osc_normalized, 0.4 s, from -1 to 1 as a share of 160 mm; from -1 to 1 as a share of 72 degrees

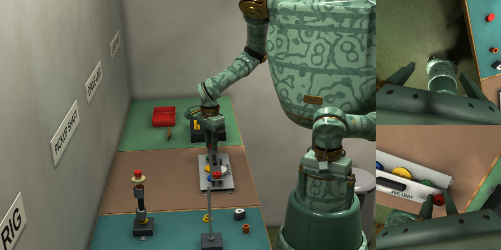R 126 -383 60, 2 0 -100, -38 -92 -1, 26. L 389 136 124, 0 0 -100, 0 -100 0, 110. Base. Camera 1496 509 808, -75 -54 -38, -57 82 -6

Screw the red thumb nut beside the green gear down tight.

[0.001, 0.002, -0.001, 0.003, 0.003, -0.713, 1.00, 0.000, 0.000, 0.000, 0.000, 0.000, 0.000, -1.00, 0.000, 0.000, 0.000]
